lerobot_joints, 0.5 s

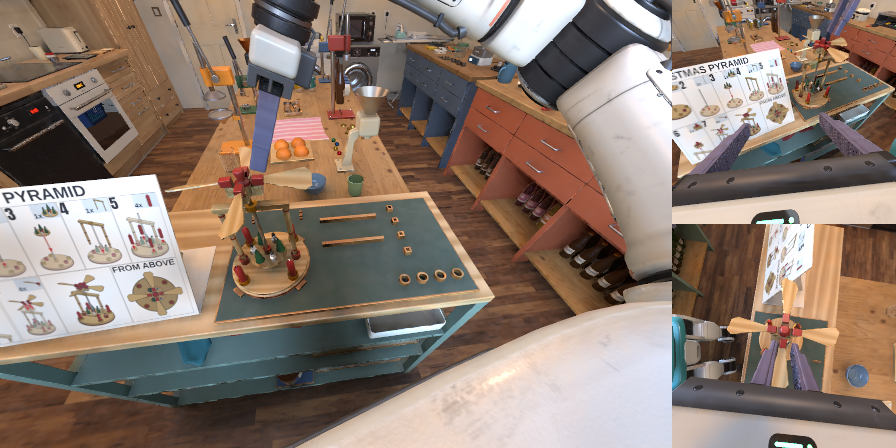R joints 110 26 -82 84 -68 87 -13, 492 -29 309, 9 35 -93, 97 -24 0, 25. L joints -21 44 75 138 -70 97 -8, 306 345 261, 65 -51 -56, -54 -83 12, 128. Torso joints 387. Base. Head -21 47. Camera 145 -28 496, 64 -24 -73, -35 -94 0
{"right_j1.pos": 109.7, "right_j2.pos": 26.3, "right_j3.pos": -81.8, "right_j4.pos": 84.2, "right_j5.pos": -68.2, "right_j6.pos": 87.4, "right_j7.pos": -13.5, "right_grip.pos": 20, "left_j1.pos": -20.9, "left_j2.pos": 43.5, "left_j3.pos": 74.8, "left_j4.pos": 137.9, "left_j5.pos": -69.8, "left_j6.pos": 97.3, "left_j7.pos": -8.1, "left_grip.pos": 100, "t1.pos": 387.0, "forward.pos": 0.0, "left.pos": 0.0, "turn_left.pos": 0.0, "pan.pos": -20.6, "tilt.pos": 46.6}

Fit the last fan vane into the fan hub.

{"right_j1.pos": 116.0, "right_j2.pos": 40.5, "right_j3.pos": -83.3, "right_j4.pos": 95.7, "right_j5.pos": -68.8, "right_j6.pos": 89.4, "right_j7.pos": 5.0, "right_grip.pos": 60, "left_j1.pos": -20.9, "left_j2.pos": 43.5, "left_j3.pos": 74.7, "left_j4.pos": 137.8, "left_j5.pos": -69.8, "left_j6.pos": 97.3, "left_j7.pos": -8.2, "left_grip.pos": 100, "t1.pos": 387.1, "forward.pos": 0.0, "left.pos": 0.0, "turn_left.pos": 0.0, "pan.pos": -20.6, "tilt.pos": 46.6}
